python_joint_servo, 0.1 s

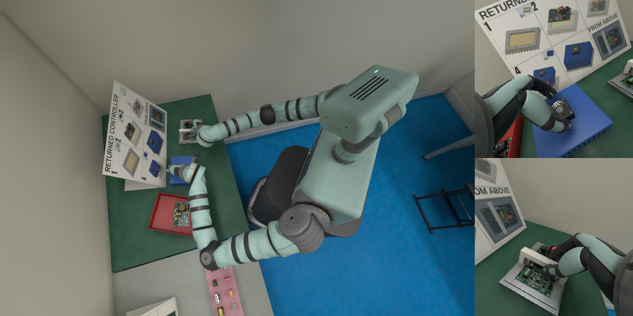R joints 59 3 -44 61 136 108 -93, 625 -26 63, 44 16 -88, 46 -89 7, 9, tips 12 30 105, 18 52 107, 2 51 108. L joints 47 47 -47 103 50 -82 119, 566 170 82, 17 -37 -91, -89 -46 3, 58, tips 13 -5 104, 18 -75 106, 3 -75 106. Torso joints 262. Base. Camera 230 348 1005, 12 -34 -93, -90 -43 3
right.servo_j([1.024, 0.057, -0.765, 1.069, 2.374, 1.892, -1.627])
right.gripper.move(0.009)
right.move_thumb(0.012, 0.030, 0.105)
right.move_index(0.018, 0.052, 0.107)
right.move_middle(0.002, 0.051, 0.108)
left.servo_j([0.814, 0.822, -0.823, 1.792, 0.878, -1.438, 2.072])
left.gripper.move(0.058)
left.move_thumb(0.013, -0.005, 0.104)
left.move_index(0.018, -0.075, 0.106)
left.move_middle(0.003, -0.075, 0.106)
torso.move(0.262)
base.move(0.000, 0.000, 0.000)

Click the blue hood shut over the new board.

right.servo_j([1.018, 0.051, -0.773, 1.051, 2.375, 1.866, -1.603])
right.gripper.move(0.000)
right.move_thumb(0.013, 0.045, 0.100)
right.move_index(0.018, 0.044, 0.105)
right.move_middle(0.003, 0.043, 0.104)
left.servo_j([0.794, 0.808, -0.835, 1.767, 0.836, -1.398, 2.061])
left.gripper.move(0.060)
left.move_thumb(0.013, -0.003, 0.104)
left.move_index(0.018, -0.076, 0.105)
left.move_middle(0.003, -0.076, 0.106)
